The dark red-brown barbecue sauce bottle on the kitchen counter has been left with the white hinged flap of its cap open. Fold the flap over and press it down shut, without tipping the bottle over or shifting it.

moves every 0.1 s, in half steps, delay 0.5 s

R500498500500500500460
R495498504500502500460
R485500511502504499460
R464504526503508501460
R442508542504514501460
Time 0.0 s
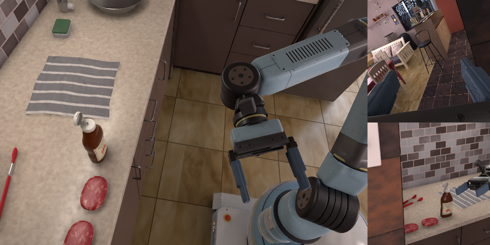C558 R555605281519507402405527483094e648583372

R425512555504518501460e473494496
R416514560506520500460e466496500
R409516564509522501460e463494497
R409514563509522501460e461494496
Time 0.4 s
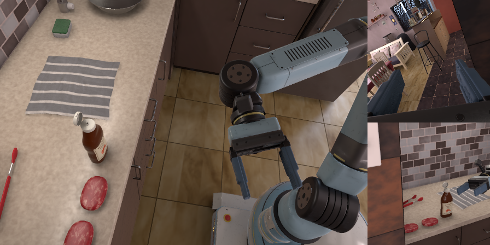C558 R553606282517508402405527485074e647583372

R409516564509522501466
R409516564511522501500
R409516564513524502500
R407518563513524502500
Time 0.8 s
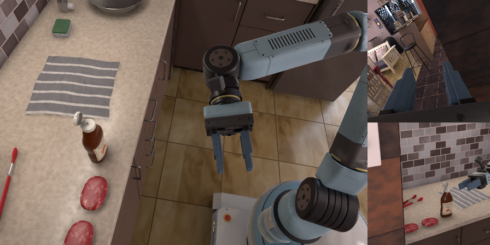C558 R536609294505511401404527498038e642582371

R407518565513524502500
R407520565515526501500
R409520564517526501500
R409522563519524500500
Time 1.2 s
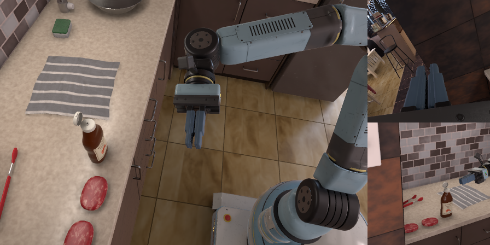C558 R517613308489518402405526515002e633581370

R407522565519524500500
R407522565520524502500
R407524563520524502500
R406526561519524500500
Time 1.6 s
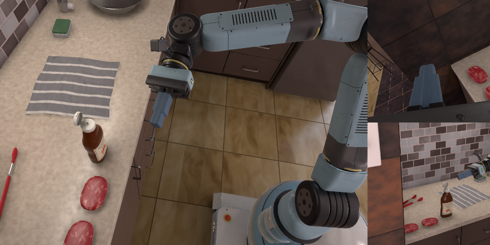C558 R497617321472528408409522534000e624581370

R408528561517522501500
R408528561518522503500
R409532556518520503500e436520497
R409536550517518501500e431522495
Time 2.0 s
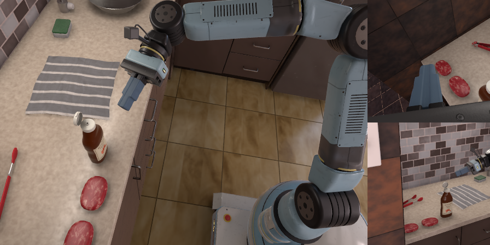C558 R478622335458540418415516551000e613582370

R417540541515516500500e436524497
R431542528513514500500e445522499
R454534513508508499500e461516496
R471524503506504498500e473510496
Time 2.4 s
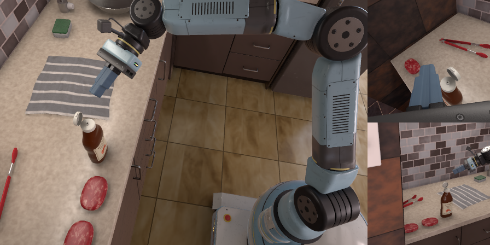C558 R458629348446549431424508565000e601586371

R485514500
hold
hold
hold
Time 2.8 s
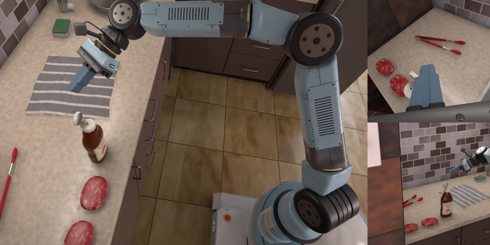C558 R442638355440555442431501572000e587591371

hold
hold
hold
R503494497
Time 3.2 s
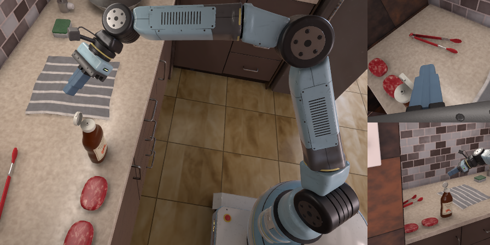C558 R439641356440557444432500573000e583593370

R503492497
hold
hold
hold
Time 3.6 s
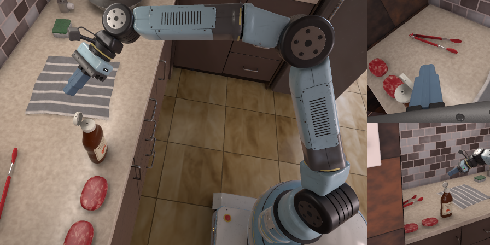C558 R439641356440557444432500573000e583593370

R498504494501502502500
R495512485
R489522472
R486532462
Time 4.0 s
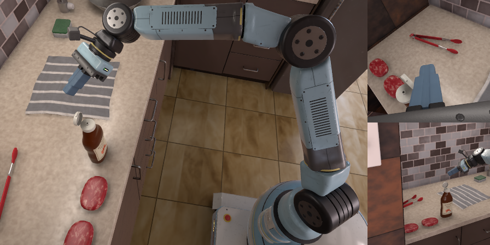C558 R439640355440557444432500573000e584592370

R492534461
R504526467
R522512478
R536500489
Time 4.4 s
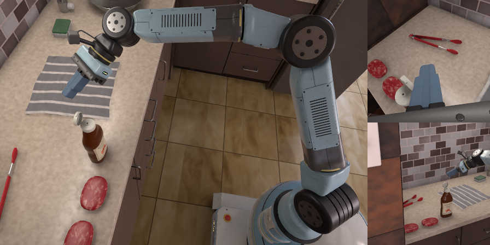C558 R439642353439556444433500574000e583592370

R542492493
R539494490
R536500489
R534508489
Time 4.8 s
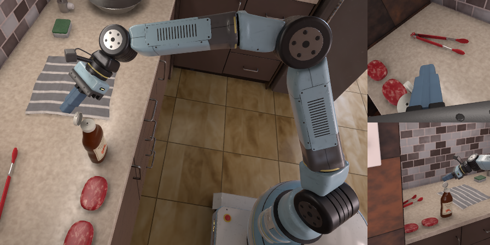C558 R438649346439556444433500574000e582593370

R529514491
R521516493
R513516496e506498500
R510516497
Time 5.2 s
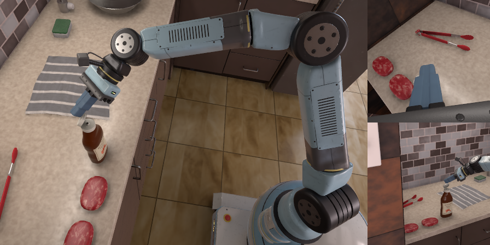C558 R446649344439556445433500574000e588589370

R506514498
R505518503
R503522501
R502524499
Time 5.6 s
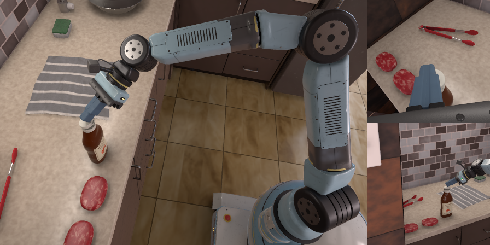C558 R451652342439556445433500574000e593588370

hold
hold
hold
hold
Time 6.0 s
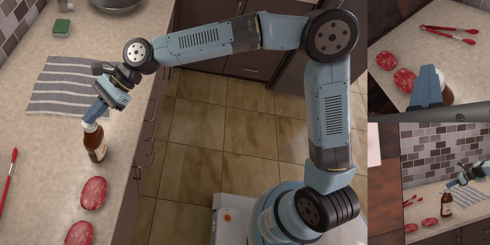C558 R452653342438555444433499574000e594588371

R500528500
R500530500
R500532500
hold
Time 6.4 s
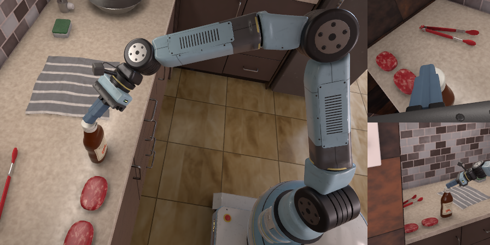C558 R452653342438554444433499574000e594589372

R500534500
hold
hold
hold
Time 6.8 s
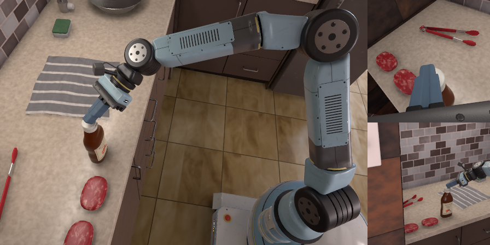C558 R452653342437554444433499574000e594589372

R498536501
R498538501
R500540500
R499542498
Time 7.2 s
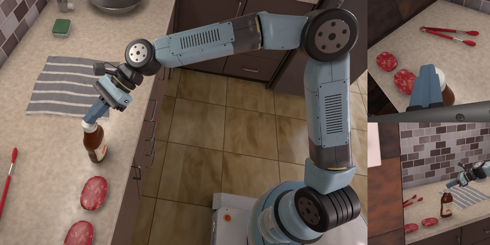C558 R452653342437554444433499574000e595589373

hold
hold
hold
hold
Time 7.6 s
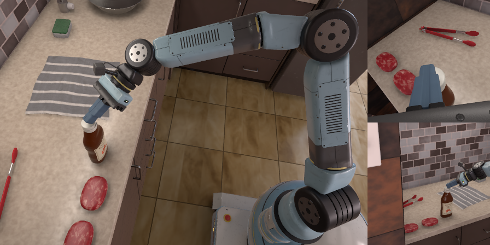C558 R452653342437553444433499574000e595589373

R498532501
R497524499
R497508499
R497490499505500494540
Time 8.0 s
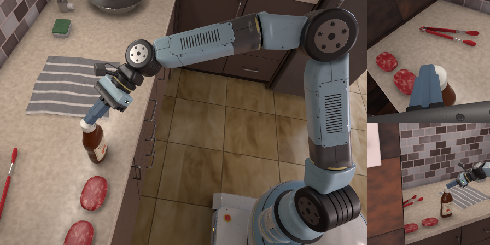C558 R452654342437553444433499574000e595590373

R498464501503500495540
R503440501503500497540
R511434509502500499540
R519438515500500500540
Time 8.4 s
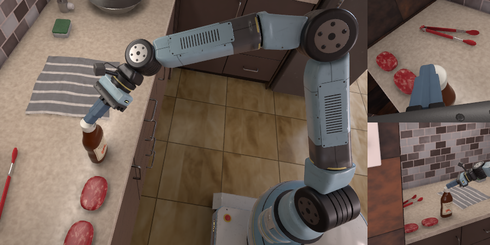C558 R452654342437554444433499574000e595589373

R529450526500500500540
R538462534500500500540
R542474539500500500540
R540480533500498500540e532488494
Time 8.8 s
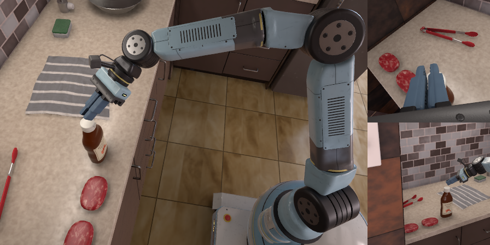C558 R452646342439556445433499574012e595586368

R531486524500500500540e522490495
R520492517500500500533
hold
hold
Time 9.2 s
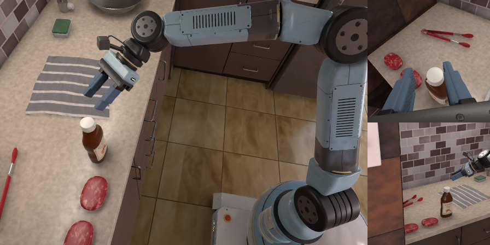C558 R459637349439556445433500574048e601582366

hold
hold
hold
hold
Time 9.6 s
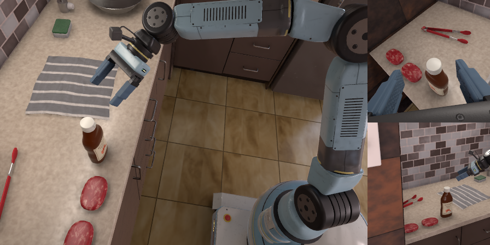C558 R464635353439556444432499574084e607580365

hold
hold
hold
hold
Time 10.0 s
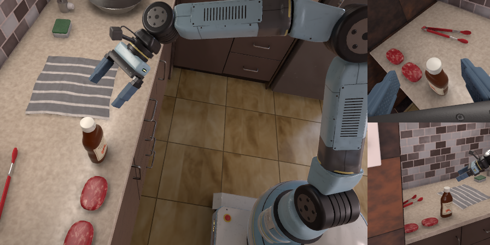C558 R464635353439556444432499574094e607580365

hold
hold
hold
hold
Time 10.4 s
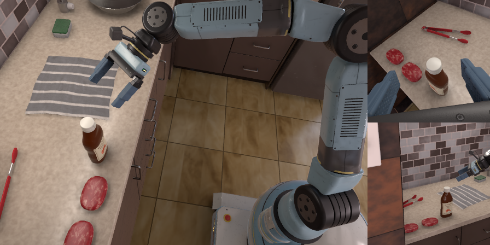C558 R464635353439556444432499574094e607580365

hold
hold
hold
hold
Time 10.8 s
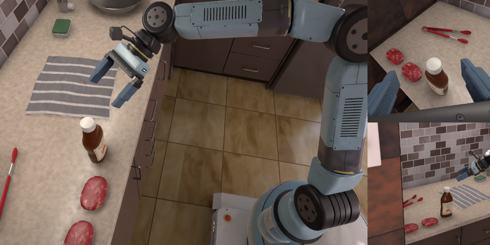C558 R464635353439556444432499574094e607580365

hold
hold
hold
hold
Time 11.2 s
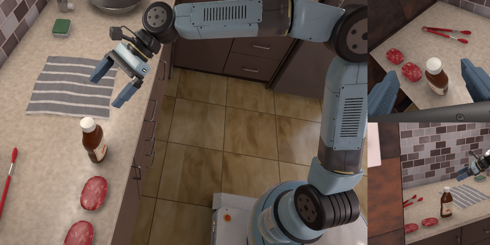C558 R464635353439556444432499574094e607580365

done
